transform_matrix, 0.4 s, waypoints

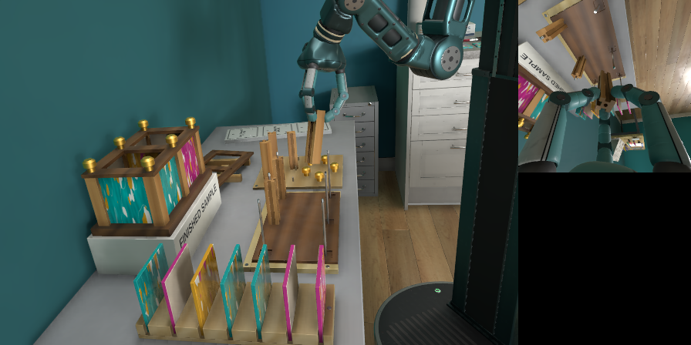R 453 -12 260, 27 20 -94, -17 97 15, 22, tips 0 -17 151, 17 10 152, -18 11 152. Base. Camera 853 766 525, -29 -87 -40, -93 36 -11
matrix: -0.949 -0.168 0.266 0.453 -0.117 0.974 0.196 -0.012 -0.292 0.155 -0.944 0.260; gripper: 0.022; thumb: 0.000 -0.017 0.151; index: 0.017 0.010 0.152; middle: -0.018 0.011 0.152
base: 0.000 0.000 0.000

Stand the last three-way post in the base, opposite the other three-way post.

matrix: -0.801 -0.597 0.046 0.458 -0.595 0.802 0.050 0.018 -0.067 0.013 -0.998 0.263; gripper: 0.008; thumb: 0.000 -0.014 0.150; index: 0.004 0.007 0.147; middle: -0.004 0.007 0.146
